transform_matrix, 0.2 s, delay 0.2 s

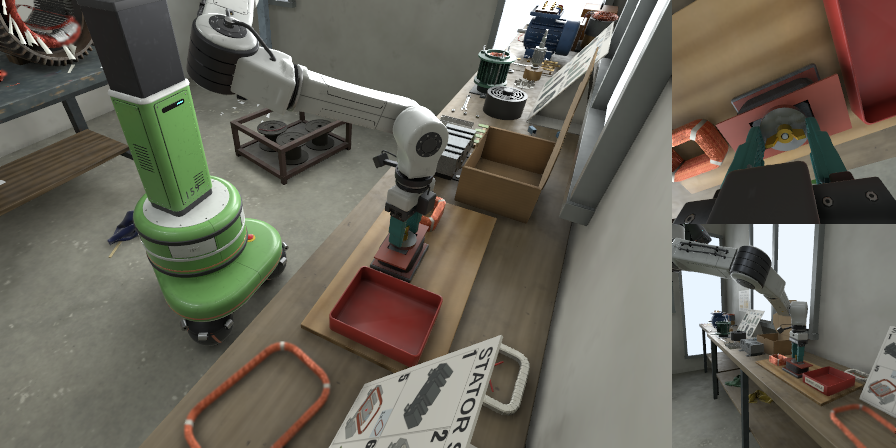R 816 -187 89, 0 0 -100, -24 -97 0, 48. Base. Camera 968 -796 636, -34 67 -65, 89 47 1
matrix: 0.972 -0.235 0.000 0.816 -0.235 -0.972 -0.003 -0.187 0.001 0.003 -1.000 0.089; gripper: 0.048
base: 0.000 0.000 0.000

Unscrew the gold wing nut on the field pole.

matrix: 0.403 -0.915 -0.003 0.816 -0.915 -0.403 -0.002 -0.188 0.001 0.004 -1.000 0.089; gripper: 0.008
